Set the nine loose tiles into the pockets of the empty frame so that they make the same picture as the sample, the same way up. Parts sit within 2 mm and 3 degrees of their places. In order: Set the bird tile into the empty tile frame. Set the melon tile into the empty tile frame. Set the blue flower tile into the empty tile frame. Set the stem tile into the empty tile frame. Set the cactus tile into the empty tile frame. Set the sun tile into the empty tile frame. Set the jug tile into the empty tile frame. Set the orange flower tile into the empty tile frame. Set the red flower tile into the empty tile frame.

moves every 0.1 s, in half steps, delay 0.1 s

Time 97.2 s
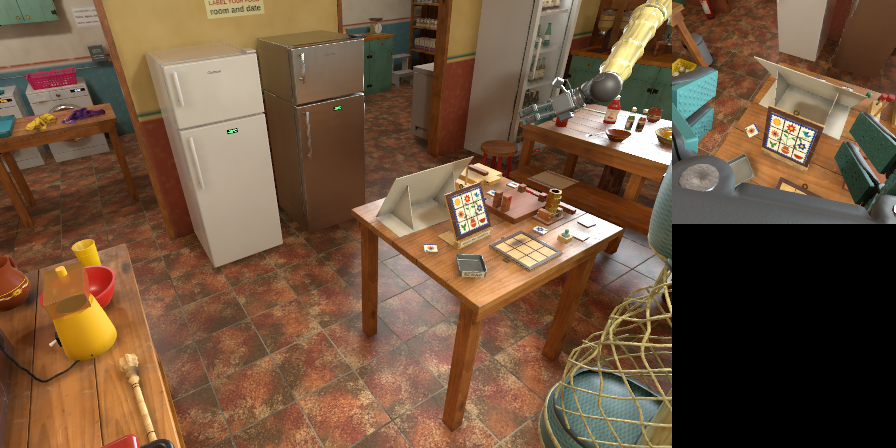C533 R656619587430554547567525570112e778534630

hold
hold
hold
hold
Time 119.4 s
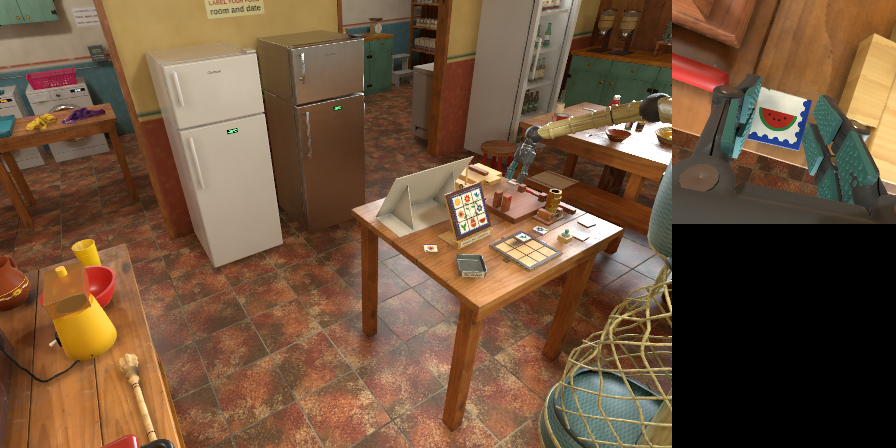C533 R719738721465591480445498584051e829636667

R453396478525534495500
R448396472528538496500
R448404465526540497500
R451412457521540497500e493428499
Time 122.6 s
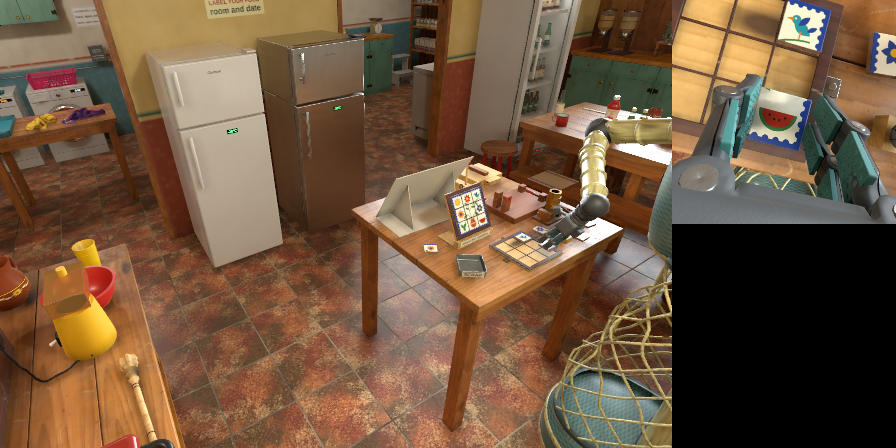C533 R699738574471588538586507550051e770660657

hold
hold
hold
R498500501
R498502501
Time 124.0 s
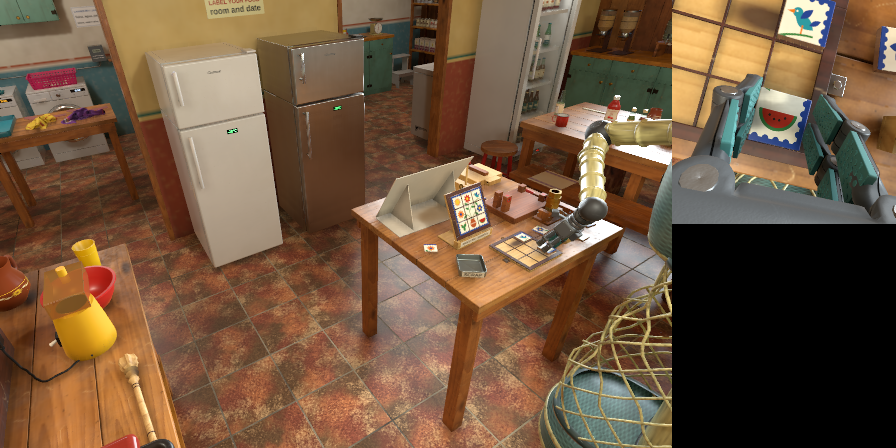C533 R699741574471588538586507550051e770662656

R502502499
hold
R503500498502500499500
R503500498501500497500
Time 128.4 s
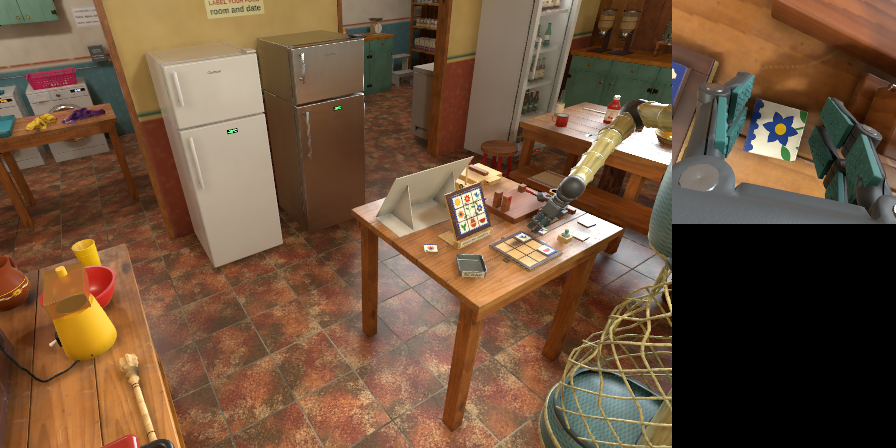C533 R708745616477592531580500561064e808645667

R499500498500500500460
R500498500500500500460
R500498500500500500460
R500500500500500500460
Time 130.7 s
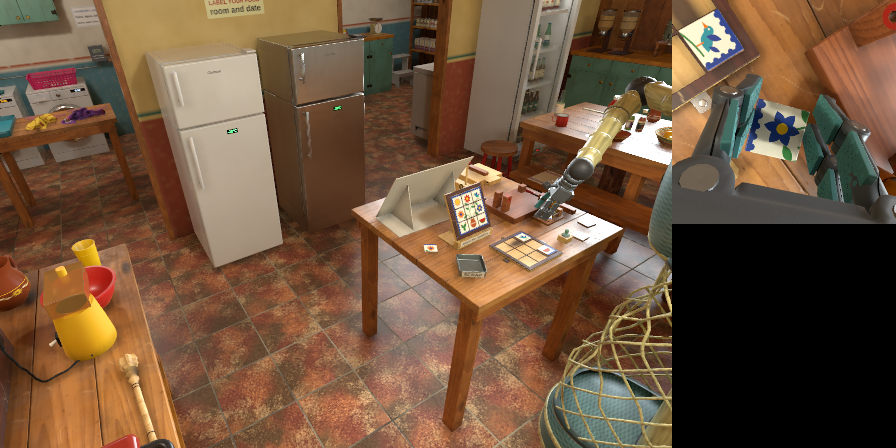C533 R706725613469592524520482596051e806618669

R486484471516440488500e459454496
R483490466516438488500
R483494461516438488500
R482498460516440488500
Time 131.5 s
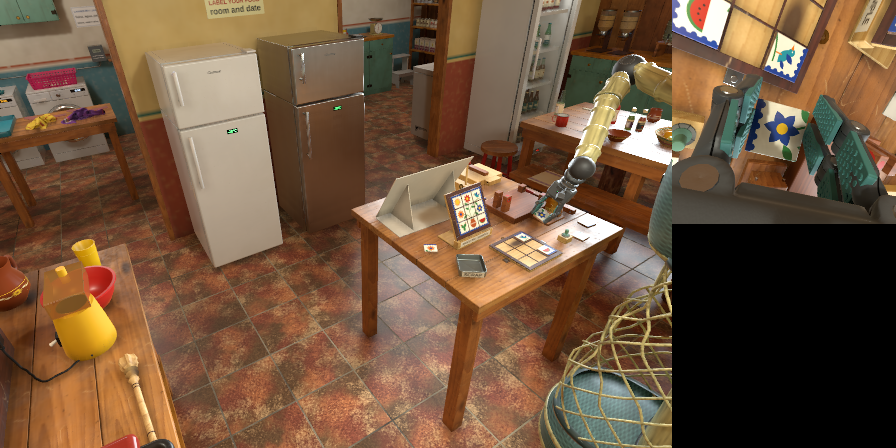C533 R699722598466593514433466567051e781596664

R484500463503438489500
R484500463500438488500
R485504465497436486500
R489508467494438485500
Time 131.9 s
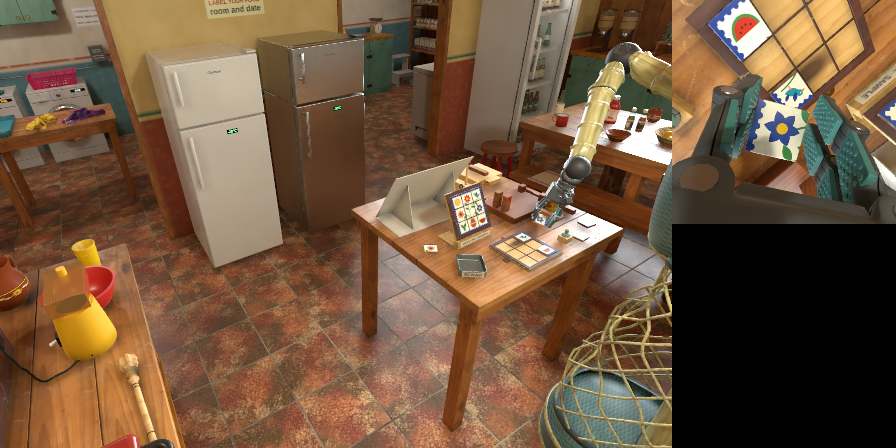C533 R696723590471596500408473528051e765581655

R492510477492448486500e420426435
R494510485491460489500e423436433
R497512490491464489500e420442426
R496512493492468491500e446472452
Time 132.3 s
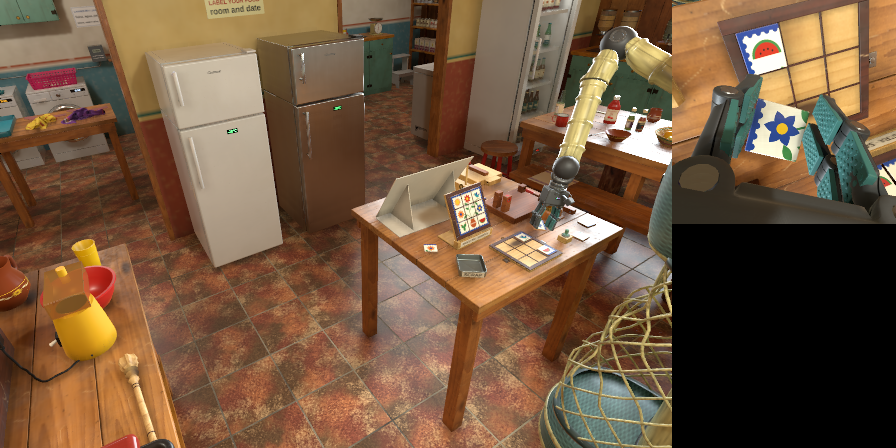C533 R694725586483598486402482494051e748567641

R496512493492472491500e495522507
R498512497491472489500e534566552
R503514498490472490500e548584565
R503520496490470490500
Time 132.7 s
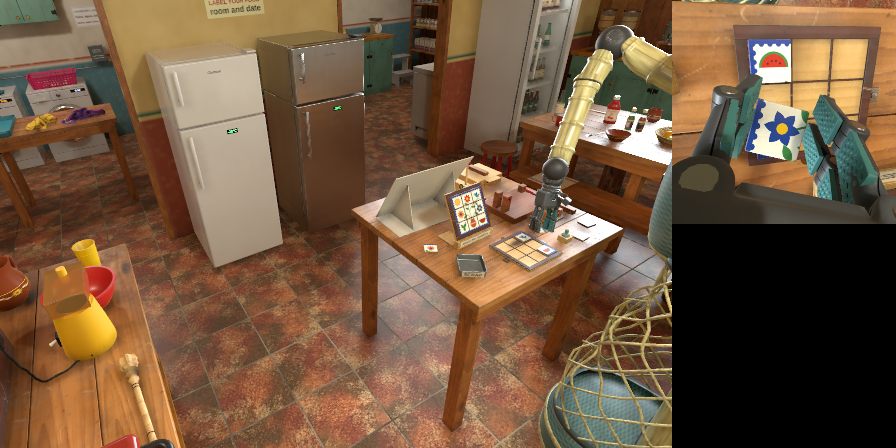C533 R694728584497597476405489471051e752577648

R498528492488462486500
R497536490488462486500
R500542496491476491500
R502538499
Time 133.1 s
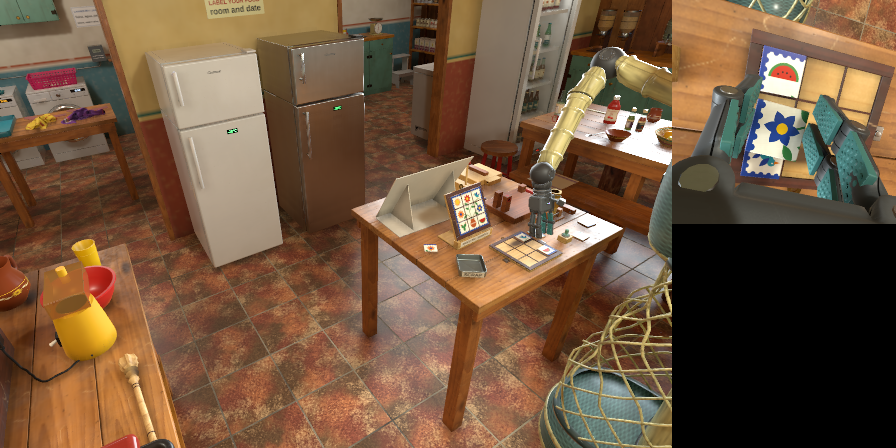C533 R694734583511594469413494451051e754596654

R502522499500498500500
R499504498
hold
hold
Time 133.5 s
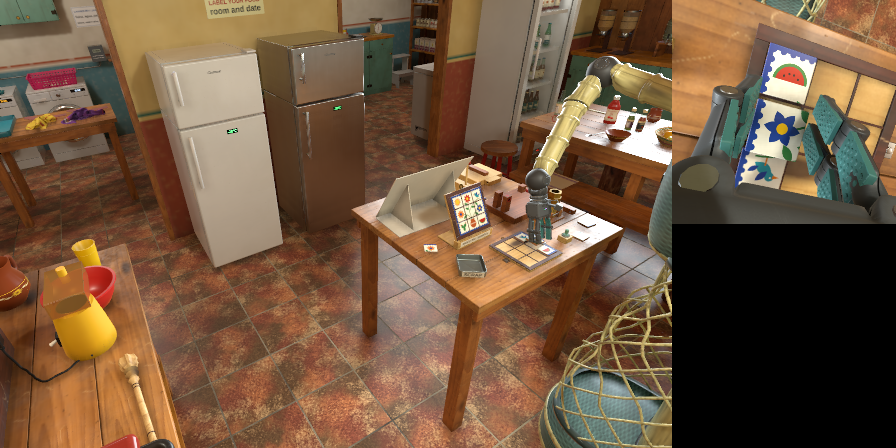C533 R694738583512594469414494449051e753598654

R501510502
R503516501499500498500
R502516499
R498512501
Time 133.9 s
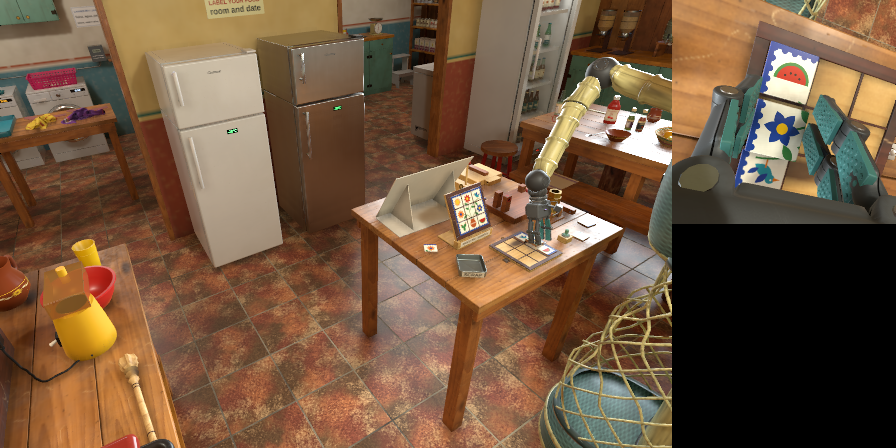C533 R694741583513594468414494449051e753600654

R498508501
R500506500
R502502499
R503500498
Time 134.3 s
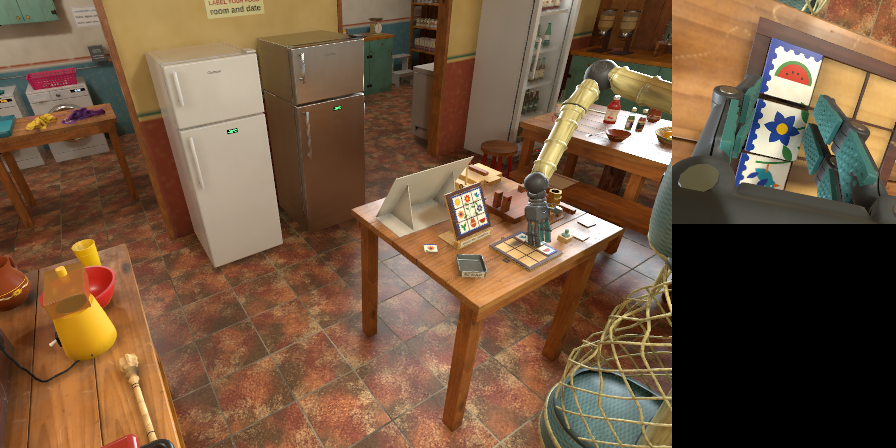C533 R694742583513594468414494449051e752601654

hold
R502500499499500498500
R500502500499500494500
R497502499499500489500e488510495
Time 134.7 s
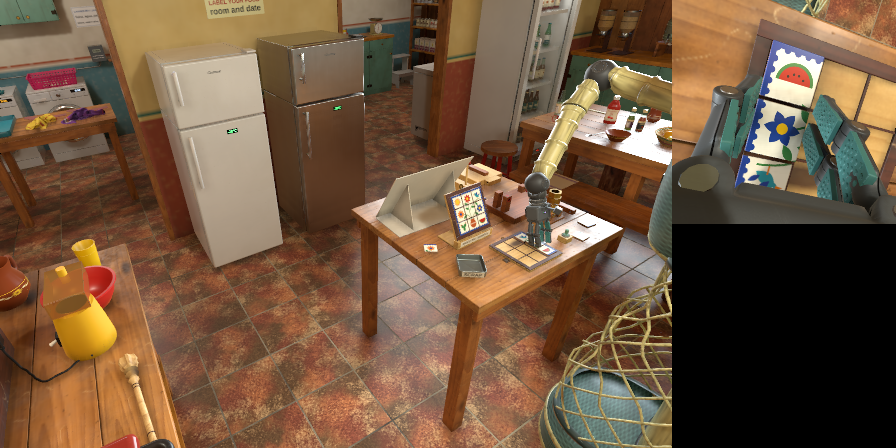C533 R695742583514594468414495449051e752602655

R496502500499500489500
R496502500498500492500
R497500499497500495500
hold
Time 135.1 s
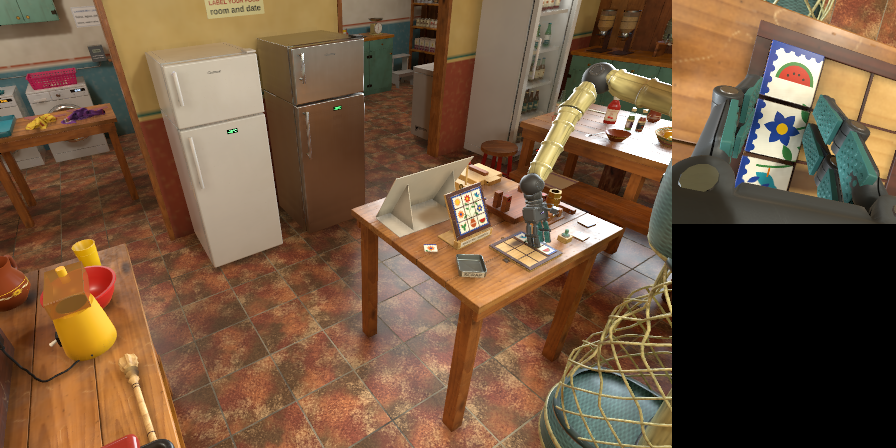C533 R694743583521592466414501449051e751605654

hold
R499500498500500500514
R499500498500500500509
hold
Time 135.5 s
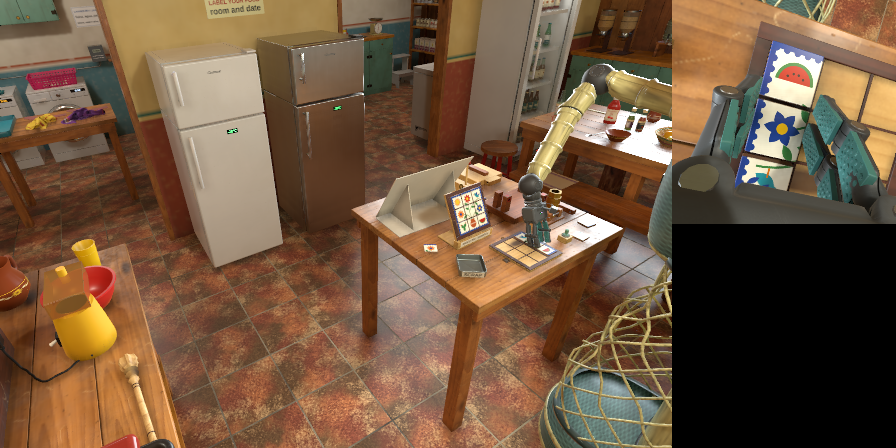C533 R694743583521592466414501449056e750605654

hold
R500496500
R501482502501500502500
R501464506504504503500
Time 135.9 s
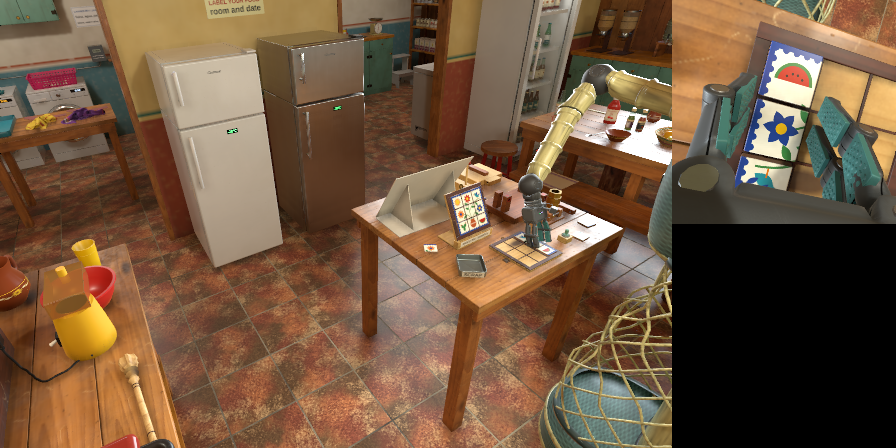C533 R694742583521592466414500449060e751604654

R508452523509518509500e525428500
R518450540516534516500e537400496
R523456554521544521500
R525466557521548521500
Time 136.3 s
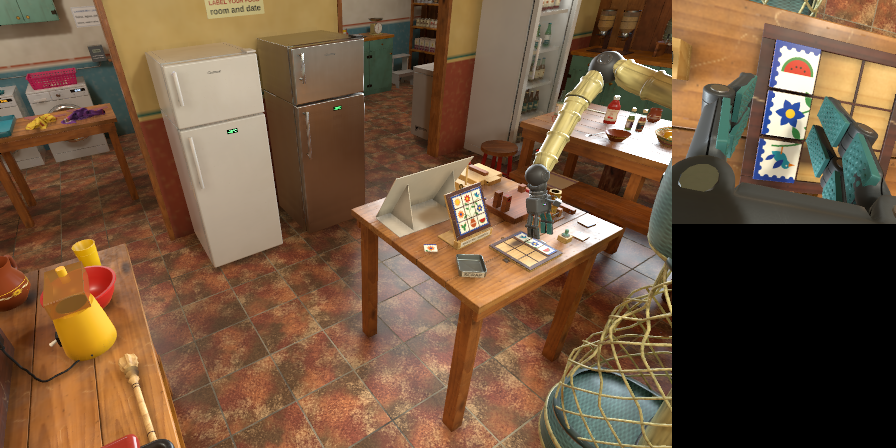C533 R697732591504596474405495469060e758584653

R521472550520542519500
R517478539515532515500e482408451
R516480532513528511500e515456485
R524484535513532511507e567506534
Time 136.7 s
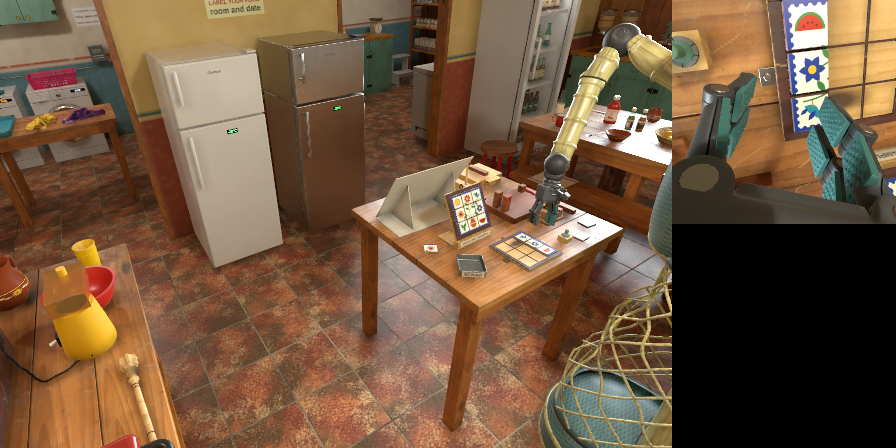C533 R701727599488598486401487492060e758566646

R536486540515538515500e603538561
R542490538516542516511e601542558
R557492532511548512500e589526540
R573496528500552509500e586512527
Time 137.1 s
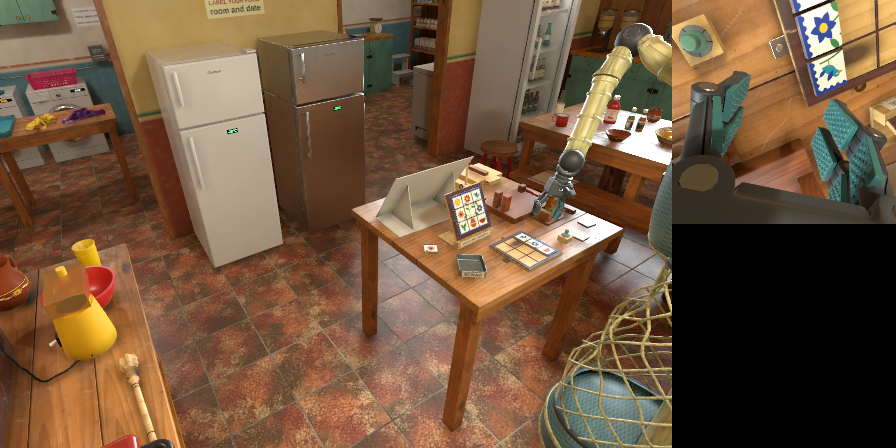C533 R711724608475597503406475522076e779573657

R584500519484552504500e601508524
R587506508469550499500e615514525
R588510490462548498500e627532525
R585512468462546501500e637550524
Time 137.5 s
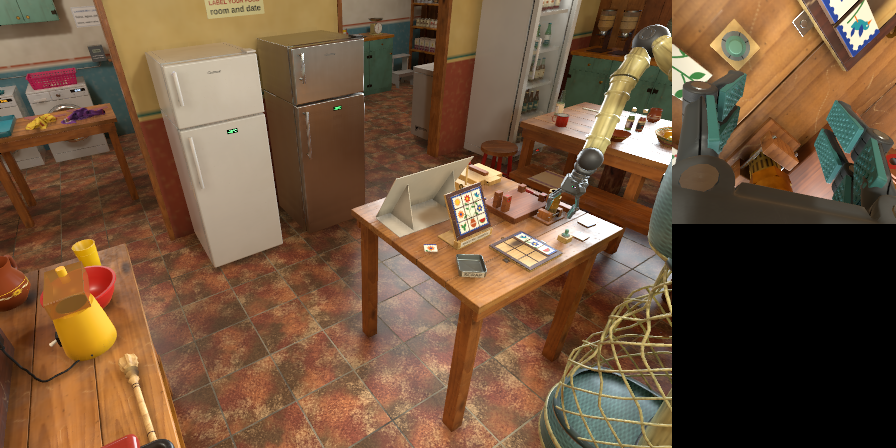C533 R727725610474597497419480555076e804577662

R581516457463546503500e644566520
R576520455464544502500e642574512
R554528470475530500500e602570507
R528536484487516501500e551556506
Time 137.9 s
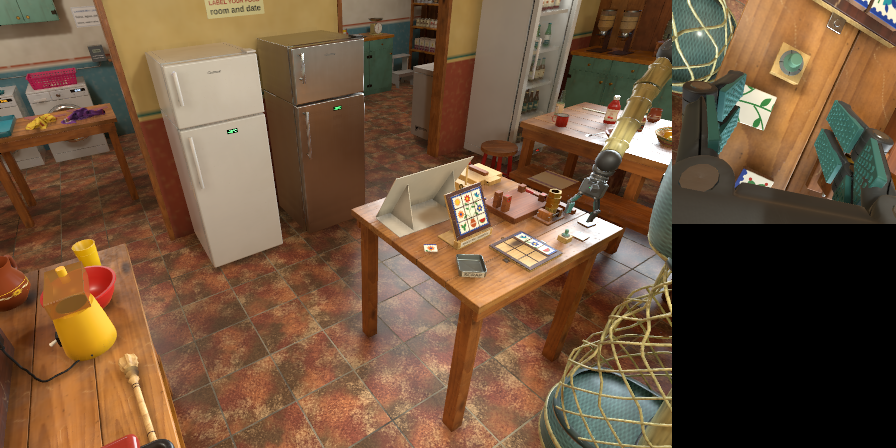C533 R744728602469593481443497582076e832592665

R507526496e515534503
R498510497e501512502
Re498500501
hold
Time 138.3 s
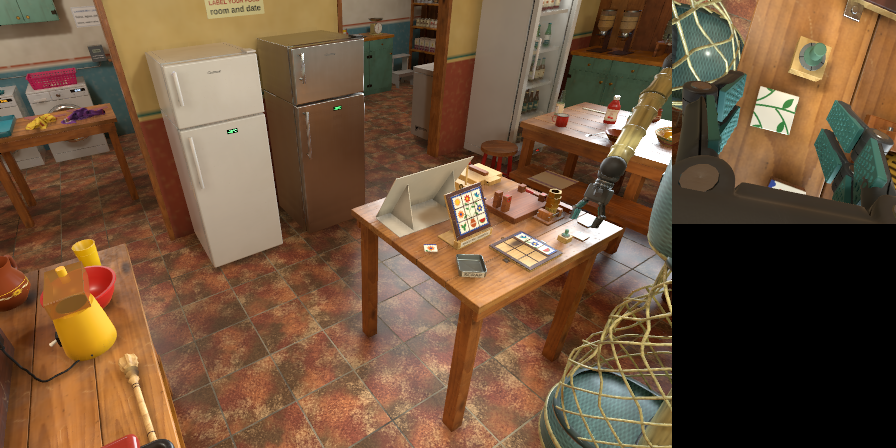C533 R745733601467592479446500584076e834597665

R501500502500500500494
R499514498
R497528495500500500487
R499540494
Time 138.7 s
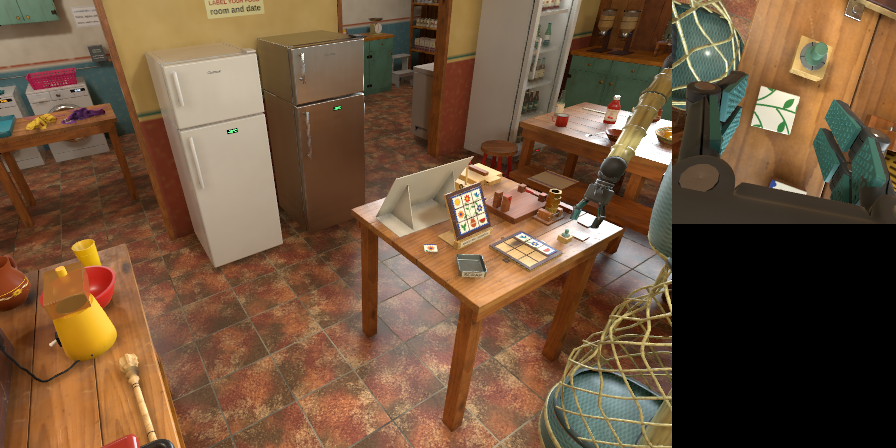C533 R745735600467592479446500584067e834600666

R498544497
R498542497
R499532498
R499518498
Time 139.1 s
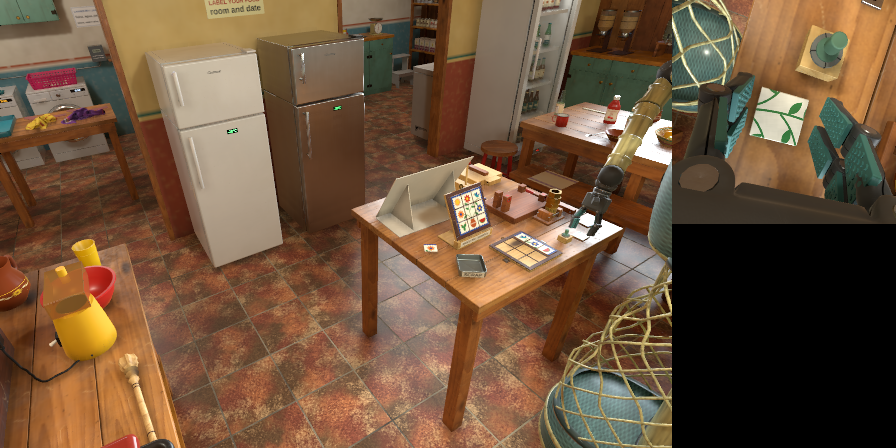C533 R745744599468592479446500584063e832609667

R501506497
hold
R500500500500500500460
R500500500500500500460
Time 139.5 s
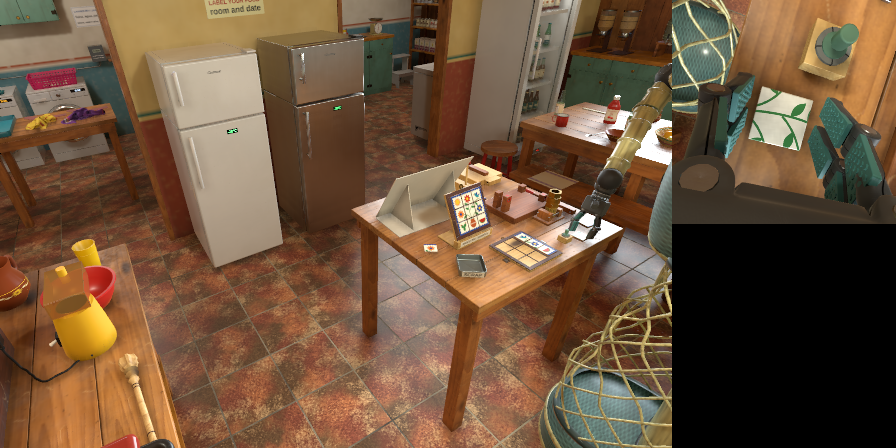C533 R745745599467592479446500584063e832610667

R499500498500500500460
R499498498500500500490
R500498500500500500490
R500500500500500500490
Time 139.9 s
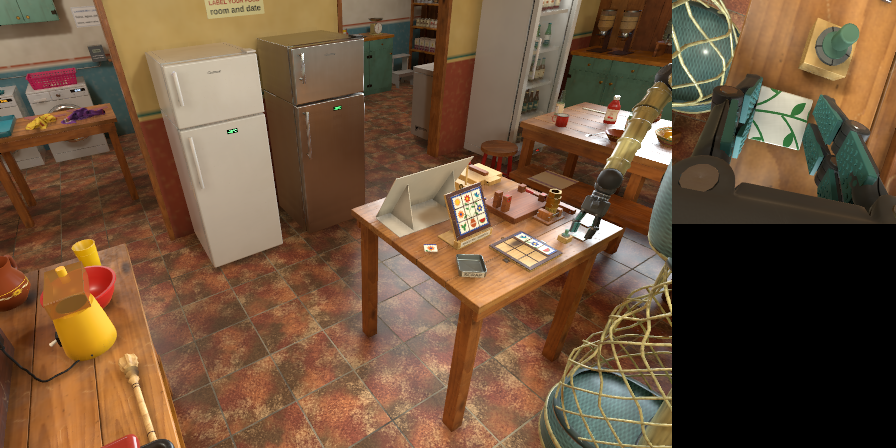C533 R745745599467592479446500584051e832610667

hold
hold
hold
hold
R497480499
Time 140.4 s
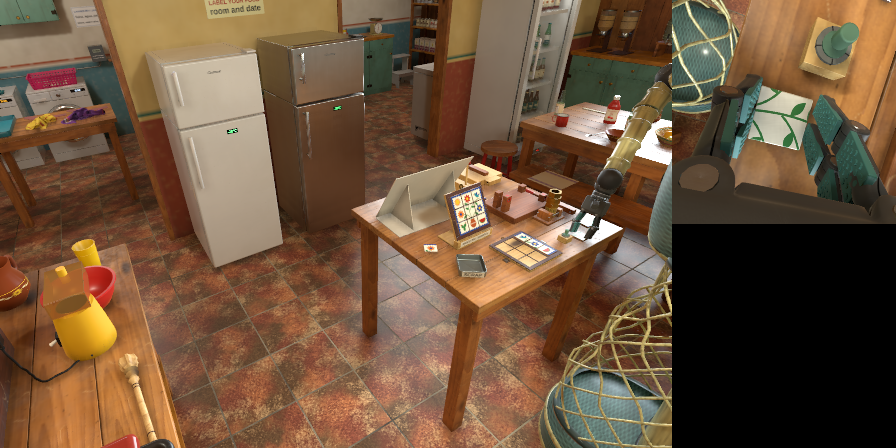C533 R745745599467592479446500584051e832610667

R495460503502500499500
R484440520510502497500e499446494
R468426541519506496500e495438491
R451422555526508497500
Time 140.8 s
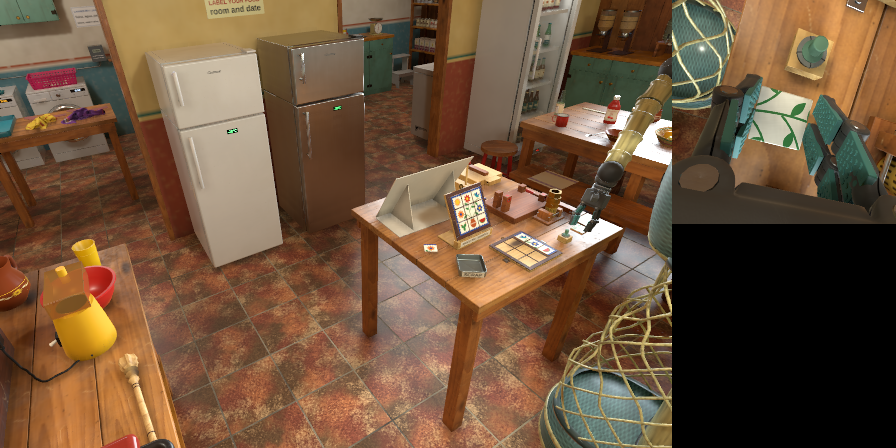C533 R742734604468594486448495585051e833599666

R436432557529510498500
R415450532529510498500
R398470502527510499500
R388486480520506503500
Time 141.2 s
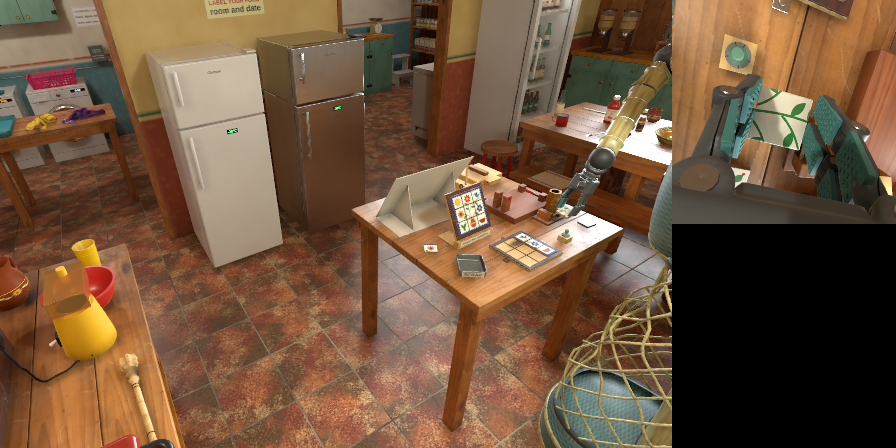C533 R725723611470595507453479586051e815592666

R386496468509504504500
R391500460497500504500e387516495
R393504457489496504500
R401510446483494503500
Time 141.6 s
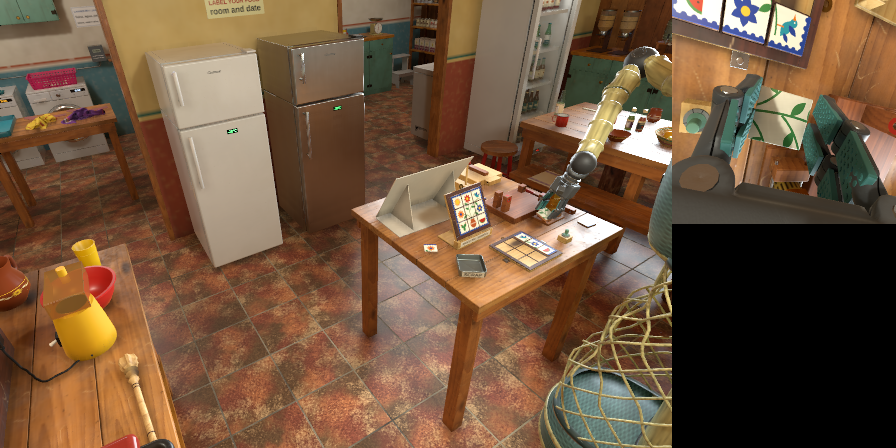C533 R702722604468594508454478586051e790594665

R411520431480494502500
R424530417482494501500
R437536412482494501500e417556482
R451540420484494500500e432560485
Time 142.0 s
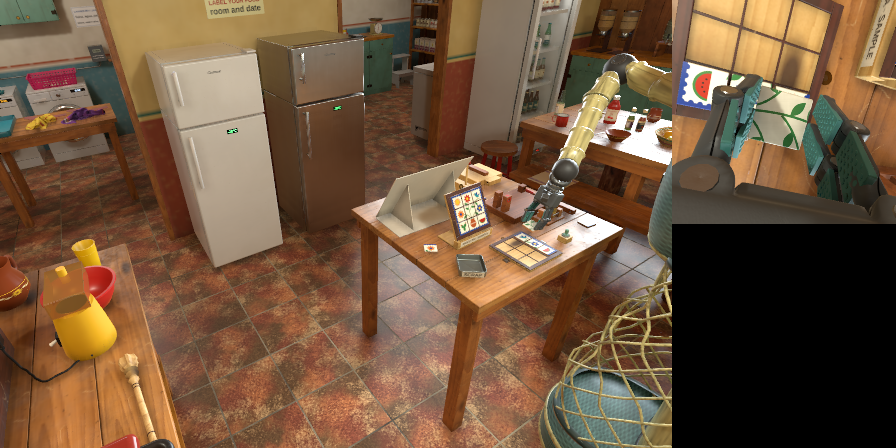C533 R685728588468595494451489586051e770601662

R464544435488496500500
R478544460491498500500
R489540481
R499524494498498501500
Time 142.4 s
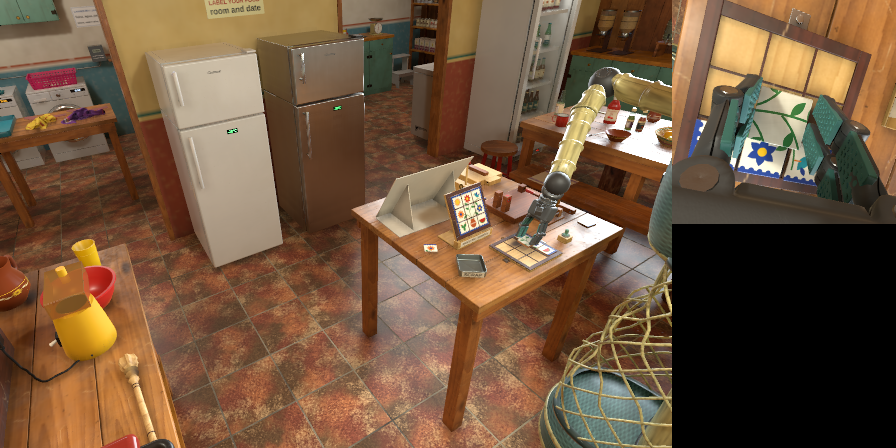C533 R680738578469594487449495586051e761612660

hold
hold
hold
R498508501
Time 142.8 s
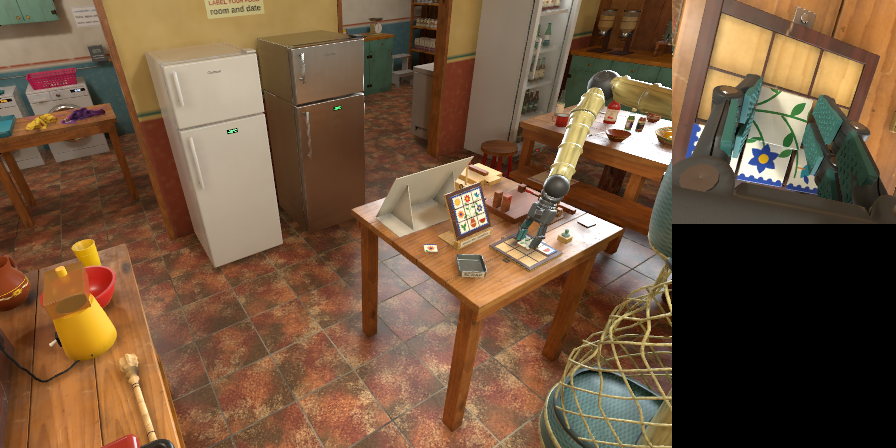C533 R680738578469594487448494585051e761613660

R498518501501502502500
R498518501
R500514500
R500508500
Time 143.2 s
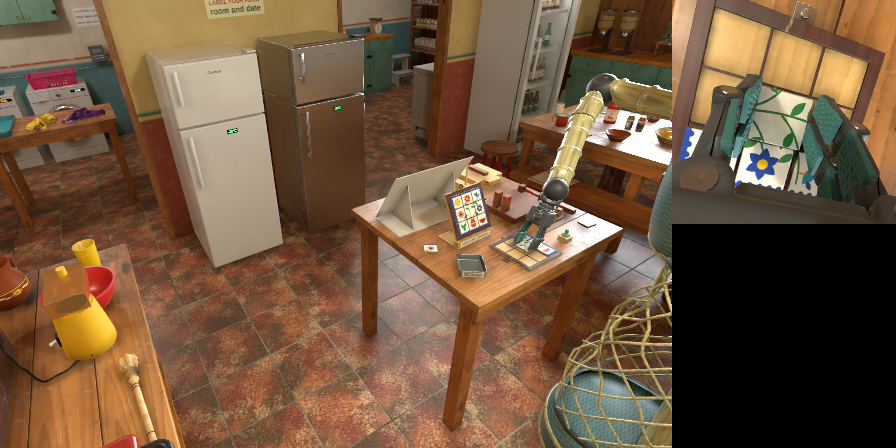C533 R679742579468594488449494586051e761616660

hold
R499502498
hold
R500500496
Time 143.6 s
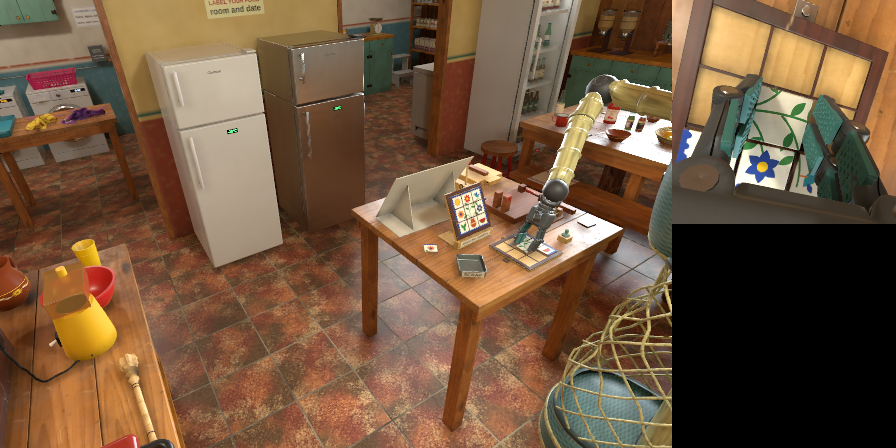C533 R679743579468594488449494586051e761617660

R500500496497500499500
R499502498494500501500
R499502503490500503500
R500502504490500503500
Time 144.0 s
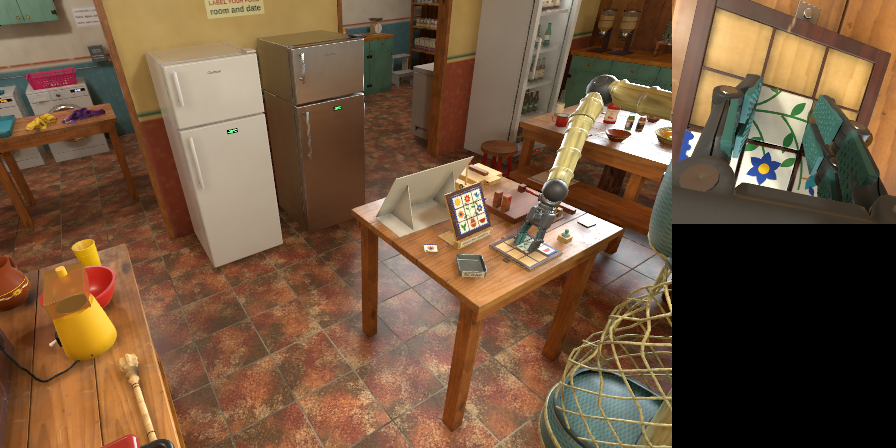C533 R679743579467593483449498586051e763617661

R500502504492500502500
hold
R500500500498500501500
R500500500
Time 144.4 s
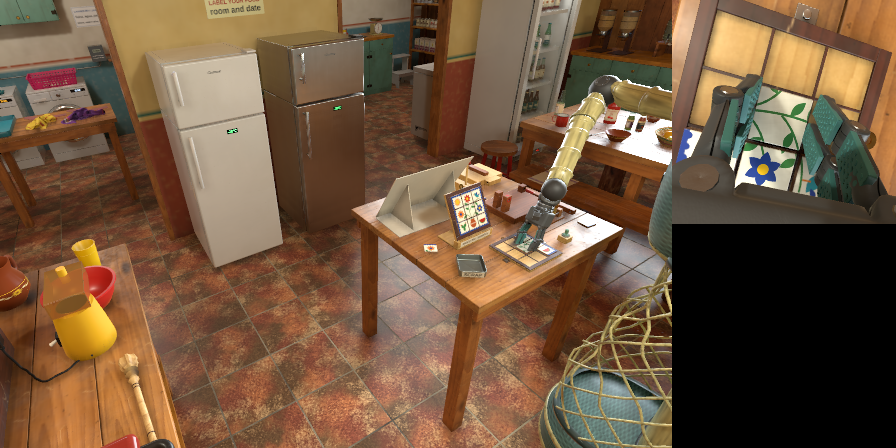C533 R679743579466592480449500586051e765618661

hold
R500500500500500500514
R500500500500500500509
hold
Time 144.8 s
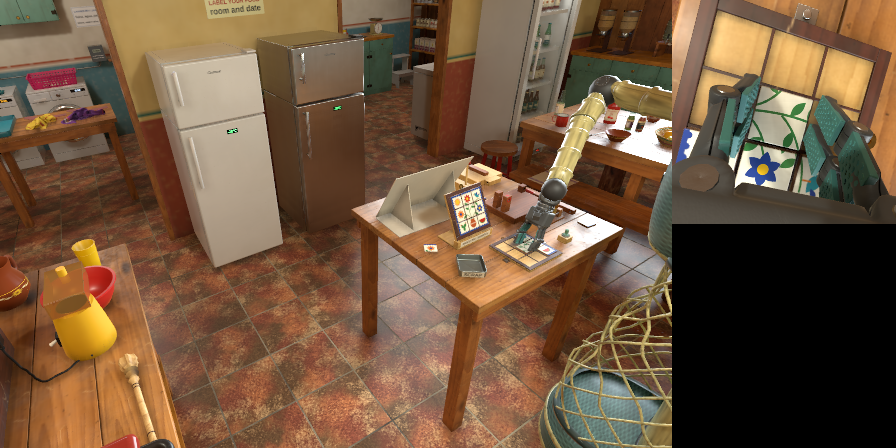C533 R679743579466592480449500586062e765618661

R500500500
R500498500
R500482500
R506462503502500499500
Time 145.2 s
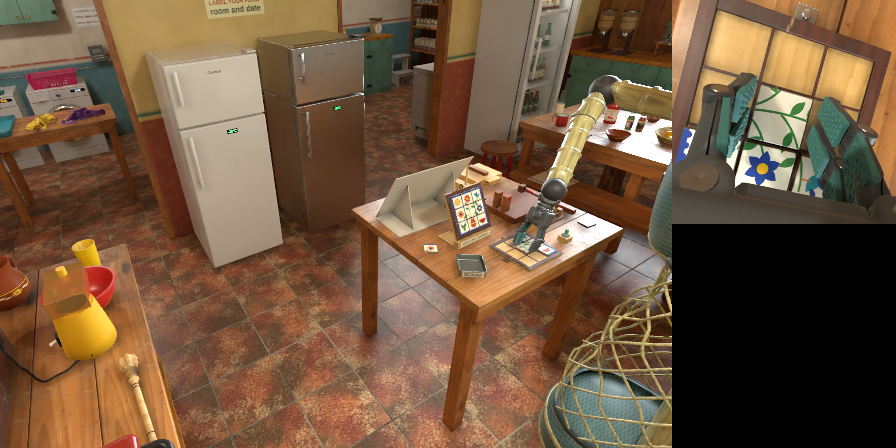C533 R680742579466592480449500586060e765616661

R529442516509504500500
R555430529513508499500
R575430540518510499500e581446521
R586436548521510500503
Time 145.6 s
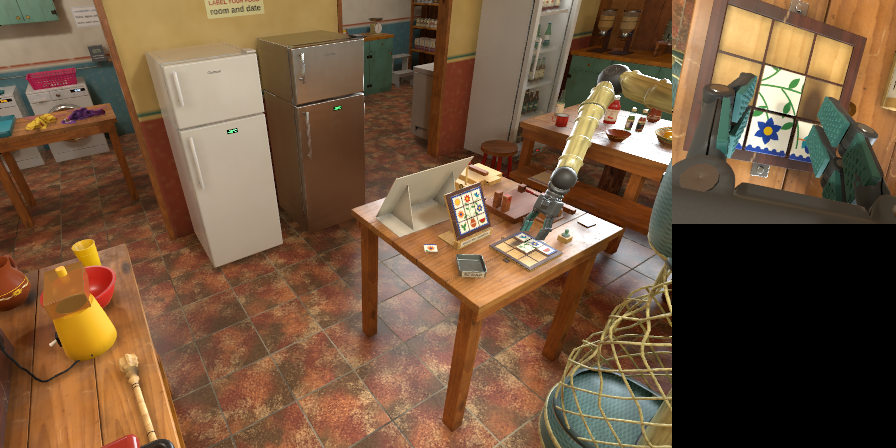C533 R692727586465593492454490588060e777605664

R590444550522512499500
R593454551524512498513
R598472553523512496500
R603488557519512496503e599486509
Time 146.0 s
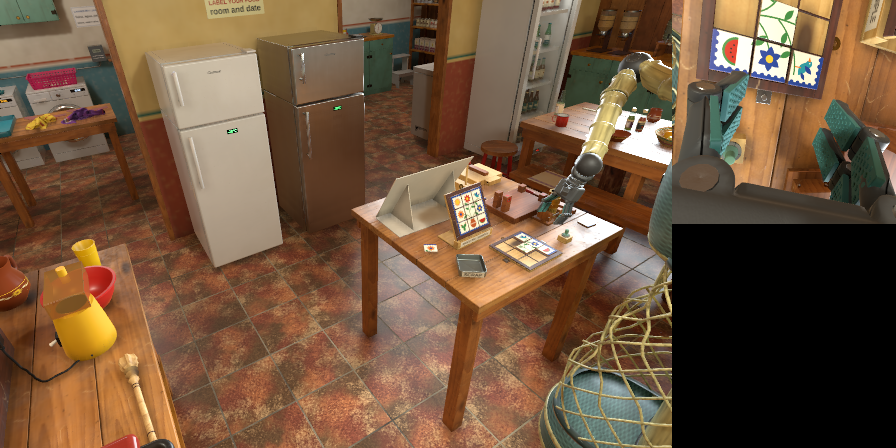C533 R713718597466593510461476589075e796597667

R605498560509508495500e622490505
R605502560500504496500e643486498
R605508556489500497500e664484486
R604514552481498499500e672484472
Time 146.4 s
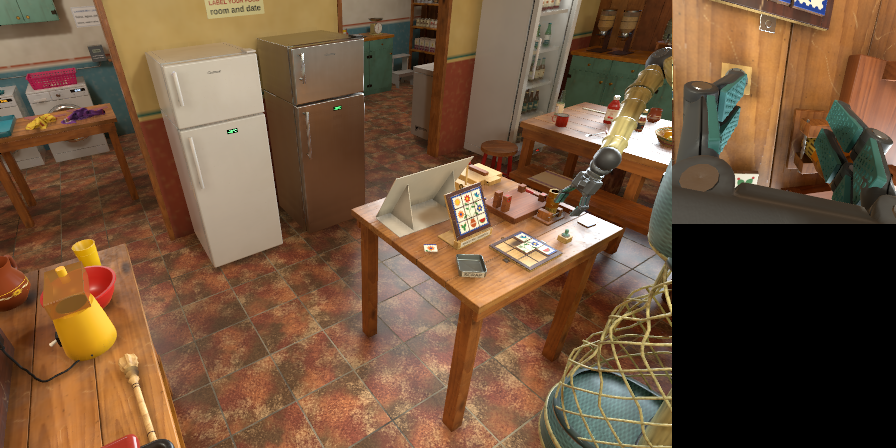C533 R732718608467594509463478590076e827595666

R603524552477496499500e662484462
R598534553476494502500e637480458
R592540549476494502500e596466462
R582544544476496502500
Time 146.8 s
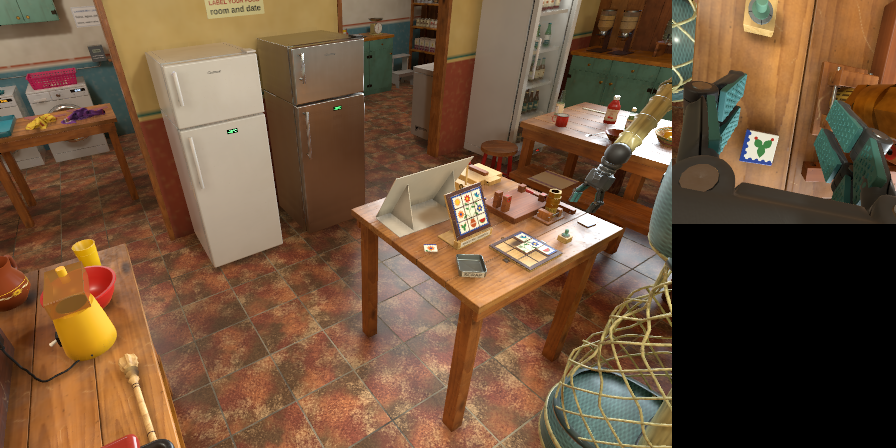C533 R754725619465593491460494591076e857591657

R553544532485498502500
R524540519
R509526504498500497500
hold
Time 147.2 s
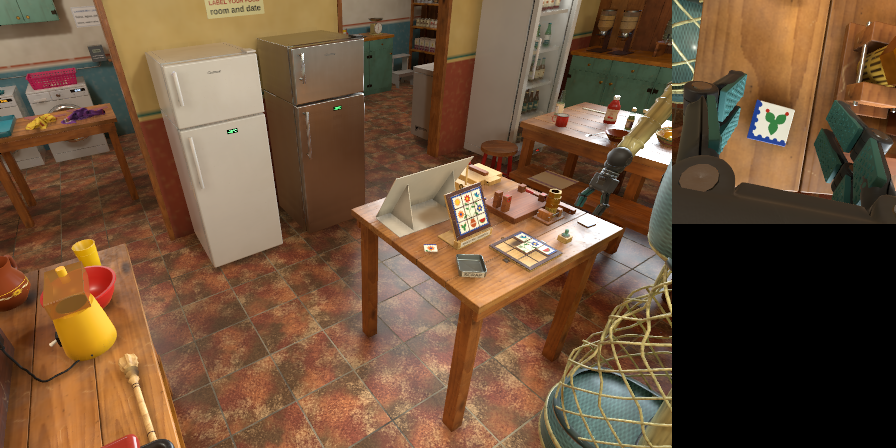C533 R762733623465592484459500591076e857589657

hold
hold
hold
hold
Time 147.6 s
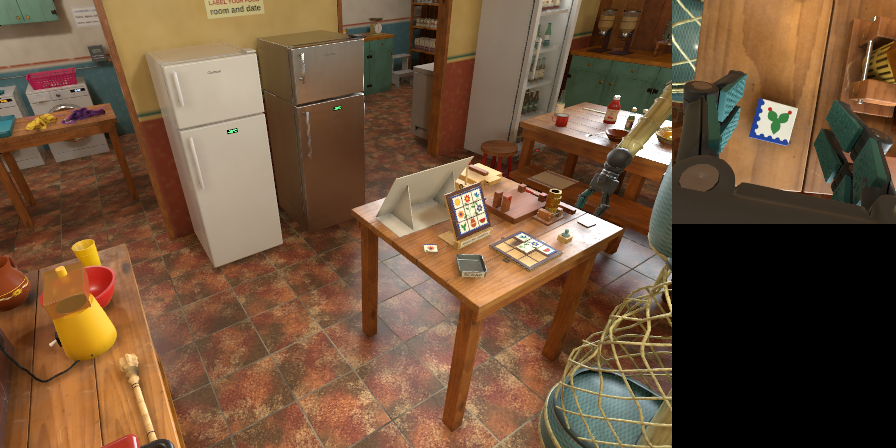C533 R762733623465592484459500591076e857588657

R500516500500500500494
R499532498500500500488
R501542497
R501544497
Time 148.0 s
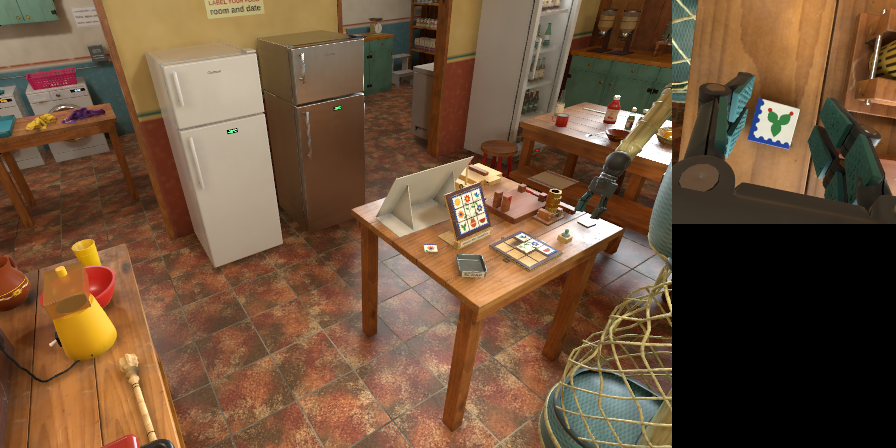C533 R762740623466592484459501591064e856594658

R499540498501500502500
R499530498
R501516497
hold
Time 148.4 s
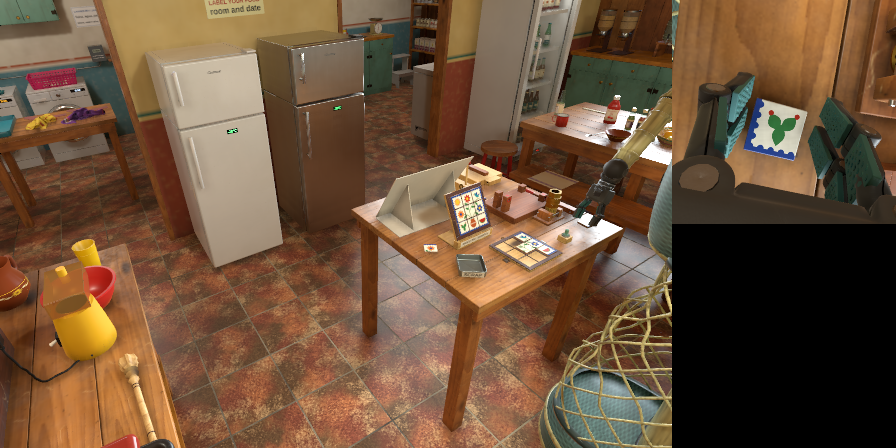C533 R762746623465592484459500591064e856602660

hold
R498498501500500500460
R498498501500500500460
R499500498500500500460
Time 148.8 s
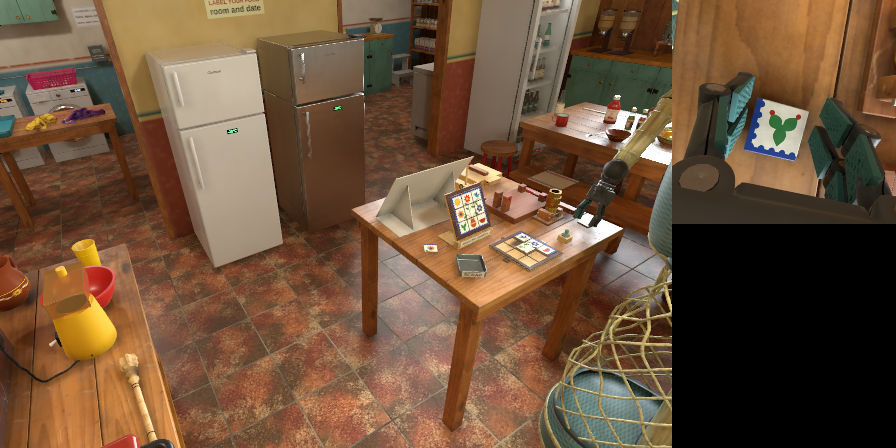C533 R762745623465592484459500591051e856602660

R499500498500500500460
R499500498500500500490
R500500500500500500490
R500500500500500500490
hold
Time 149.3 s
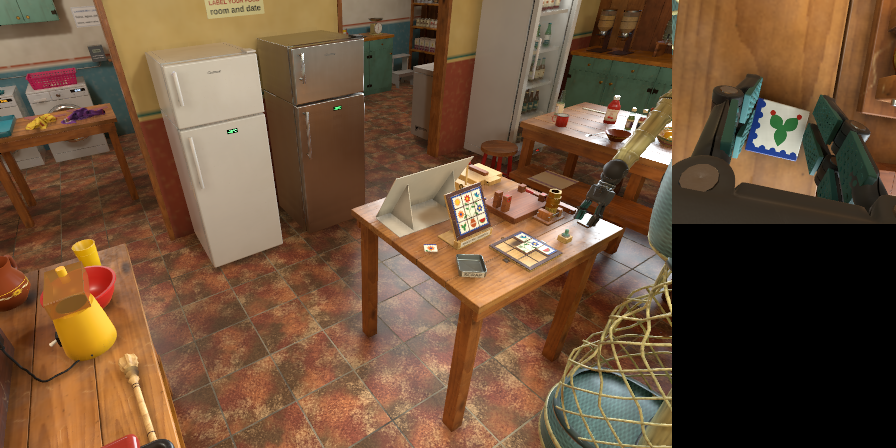C533 R762745623465592484459500591051e856601660

hold
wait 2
R499480498502498499500
R496460497502494499500e499462494
R491458491500486500500e472448500
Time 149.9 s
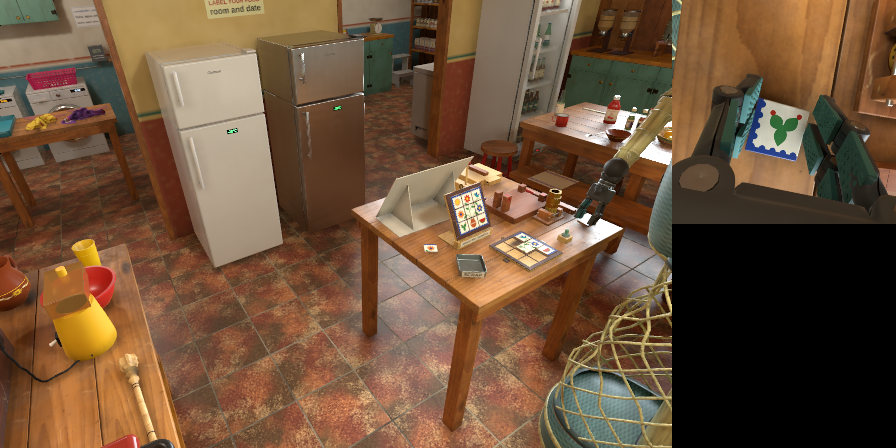C533 R762741623465592484457500590051e857598659

R485466485498476501500e429432508
R481472486500470500500
R479474487500470500500
R484480488499476498500
